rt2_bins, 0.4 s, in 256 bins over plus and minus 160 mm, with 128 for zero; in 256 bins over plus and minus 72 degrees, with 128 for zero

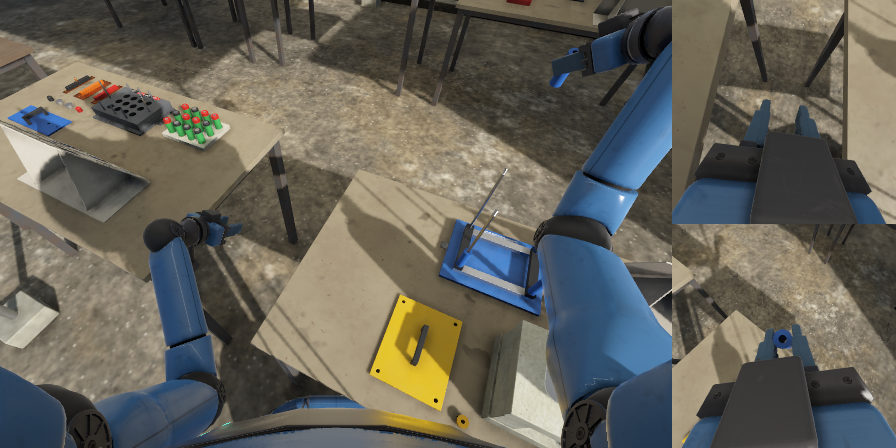R 681 -435 543, 76 12 -63, 33 -92 21, 24. L 590 291 148, 64 -28 -71, -46 -89 -7, 38. Base. Head 0 54. Camera 103 0 830, 58 0 -81, 0 -100 0

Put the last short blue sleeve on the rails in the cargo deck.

0 123 129 57 135 138 128 255 128 128 128 128 128 128 152 128 128 128 128 128
